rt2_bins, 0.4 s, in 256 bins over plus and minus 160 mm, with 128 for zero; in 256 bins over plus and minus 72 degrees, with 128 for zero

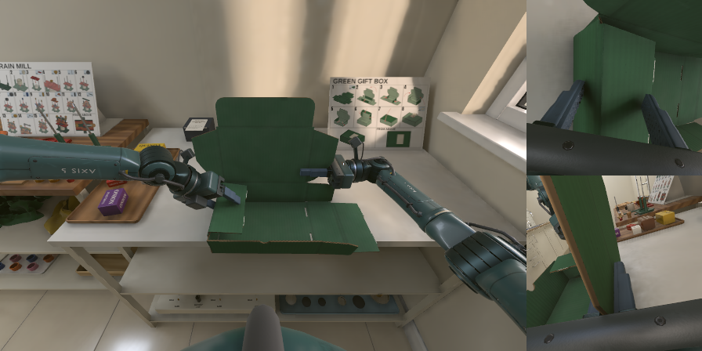R 579 -118 121, 1 100 -2, 100 -1 -6, 2. L 496 105 78, 32 -48 -82, -18 -88 44, 69. Base. Head 0 39. Camera 114 0 480, 78 0 -63, 0 -100 0

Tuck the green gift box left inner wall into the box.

0 128 128 128 128 128 128 255 128 128 121 132 128 129 100 128 128 128 128 128
